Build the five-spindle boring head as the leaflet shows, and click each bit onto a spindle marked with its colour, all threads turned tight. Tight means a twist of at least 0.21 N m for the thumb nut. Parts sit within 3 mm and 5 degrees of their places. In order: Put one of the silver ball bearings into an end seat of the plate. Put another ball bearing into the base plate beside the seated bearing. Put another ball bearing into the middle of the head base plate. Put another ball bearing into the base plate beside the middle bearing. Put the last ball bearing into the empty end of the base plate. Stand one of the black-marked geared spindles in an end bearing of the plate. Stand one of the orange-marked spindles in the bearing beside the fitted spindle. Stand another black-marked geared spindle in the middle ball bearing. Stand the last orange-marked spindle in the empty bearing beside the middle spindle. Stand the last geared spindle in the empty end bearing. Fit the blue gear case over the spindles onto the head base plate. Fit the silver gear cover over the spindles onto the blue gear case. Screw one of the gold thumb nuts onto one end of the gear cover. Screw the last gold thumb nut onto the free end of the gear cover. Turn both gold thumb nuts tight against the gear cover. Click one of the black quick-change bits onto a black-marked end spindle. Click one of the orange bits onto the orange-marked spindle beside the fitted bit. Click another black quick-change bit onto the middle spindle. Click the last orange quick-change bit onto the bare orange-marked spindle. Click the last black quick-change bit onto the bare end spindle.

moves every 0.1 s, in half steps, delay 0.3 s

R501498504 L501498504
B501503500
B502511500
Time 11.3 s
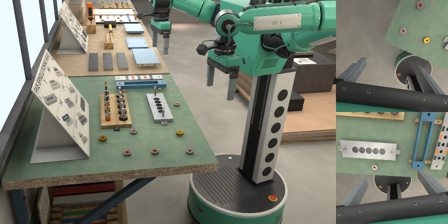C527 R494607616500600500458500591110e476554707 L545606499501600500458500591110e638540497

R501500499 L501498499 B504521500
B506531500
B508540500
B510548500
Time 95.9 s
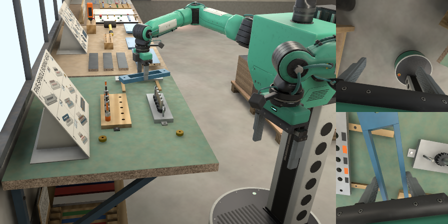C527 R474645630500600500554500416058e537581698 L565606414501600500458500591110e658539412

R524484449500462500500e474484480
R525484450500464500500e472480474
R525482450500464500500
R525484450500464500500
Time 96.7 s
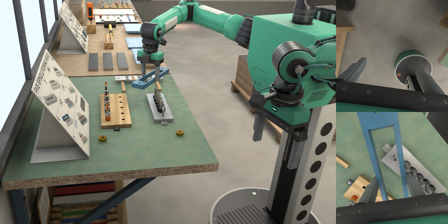C527 R484639608500600500591500459058e527575690 L565606414501600500458500591110e658540412

R527492452500464500500
R527498452500464500500
R524504452500464500500e467484460
R522514456500468500500e468486459
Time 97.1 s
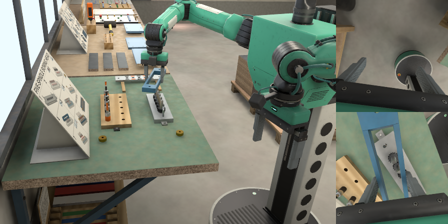C527 R490637595500600500600500490058e520572682 L565606414501600500458500591110e658540412

R516526470500476500500
R509534486
R504526499
R503510503500500500500
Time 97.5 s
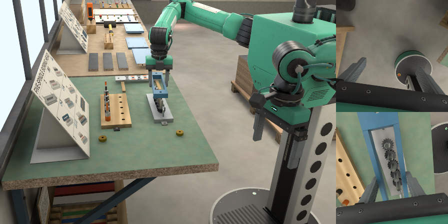C527 R494639586500600500599500514058e514570675 L565606414501600500458500591110e658539412

hold
hold
hold
R501504501
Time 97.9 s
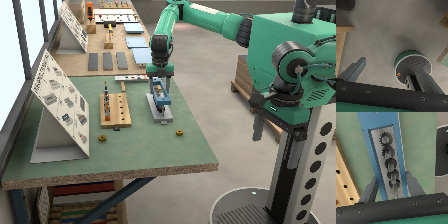C527 R495645584501600500598499519058e513571673 L565606414501600500458500591110e658539412

R503514503
R504516502
R503516500
R501516501
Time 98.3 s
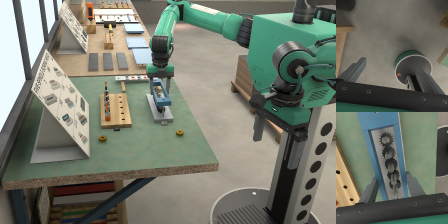C527 R495646584501600500598499519058e513572673 L565606414501600500458500591110e658539412

R503516500
R507512499
R509508498
R501504501
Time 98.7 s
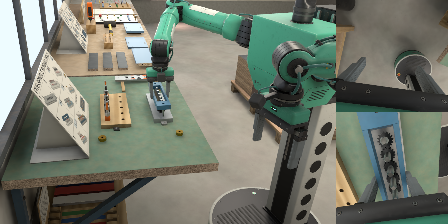C527 R495651584501600500598499519058e512573673 L565606414501600500458500591110e658539412

R494500505
R494500500
R499498493
R504498499
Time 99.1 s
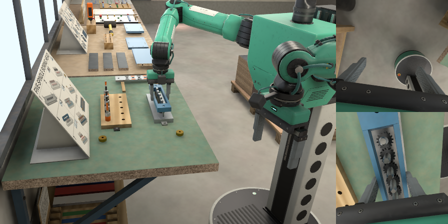C527 R495652584500600500598500519058e512574672 L565606414501600500458500591110e658539412

R509498508
R507500505e501498501
R503500500e495494491
R501500499
